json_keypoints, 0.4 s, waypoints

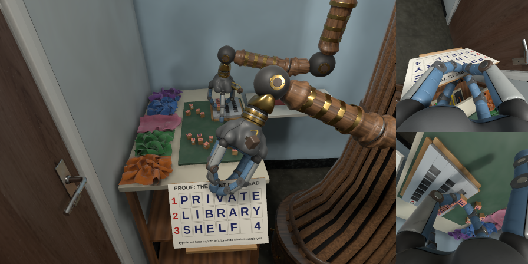R 577 -342 865, 15 -15 -98, 99 7 14, 19, tips 0 -19 179, 136 0 165, 0 19 179, -136 0 165. L 587 402 1028, 48 43 -76, 58 49 65, 4, tips 0 12 176, 11 0 175, 0 -12 176, -11 -1 176. Base. Camera 575 835 1484, 9 -83 -55, -100 -6 -8
{"right": {"points": [559.7, -323.9, 982.6, 557.9, -343.3, 862.6, 596.4, -340.6, 867.9], "thumb": [0.0, -19.2, 179.0], "index": [136.3, 0.0, 165.4], "middle": [-0.3, 19.4, 179.1], "ring": [-136.5, 0.0, 164.9]}, "left": {"points": [529.9, 350.4, 1119.6, 594.4, 408.4, 1035.8, 580.4, 396.6, 1020.4], "thumb": [0.0, 11.7, 175.6], "index": [11.1, 0.0, 175.5], "middle": [-0.2, -11.8, 175.7], "ring": [-10.9, -0.8, 175.6]}, "base": [0.0, 0.0, 0.000]}

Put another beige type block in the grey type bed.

{"right": {"points": [561.8, -324.8, 966.4, 566.4, -343.2, 847.3, 589.6, -341.5, 850.3], "thumb": [0.0, -16.7, 177.4], "index": [136.2, 0.0, 165.5], "middle": [-0.3, 16.1, 177.7]}, "left": {"points": [529.9, 349.8, 1120.0, 593.3, 407.1, 1035.1, 581.6, 397.4, 1022.2], "thumb": [-5.0, -10.3, 159.6], "index": [-23.0, -18.1, 145.4], "middle": [17.7, 26.2, 140.7], "ring": [22.1, 14.1, 147.6]}, "base": [0.1, -0.2, 0.000]}
